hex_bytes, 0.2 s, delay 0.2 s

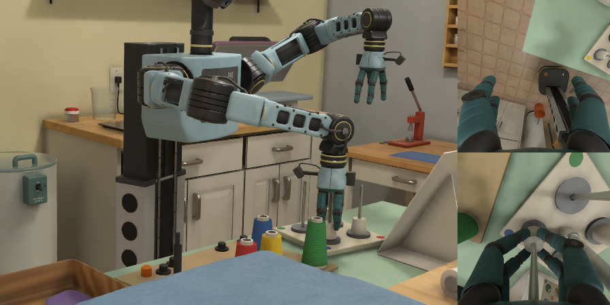R 251 458 1574, 0 100 -1, 23 1 97, 9, tips 19 -13 131, 19 12 132, -19 13 131, -19 -13 132. L 418 209 2010, 0 100 0, -49 0 -87, 112, tips 19 66 131, 19 -66 131, -19 -66 131, -19 66 131. Base. Camera 524, 1 19 98, 100 -3 0

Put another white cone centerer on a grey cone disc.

800800800800800800C398007D68008008438008008348008007D2800800800800800800800000800800800800800800800800800800800800800800800
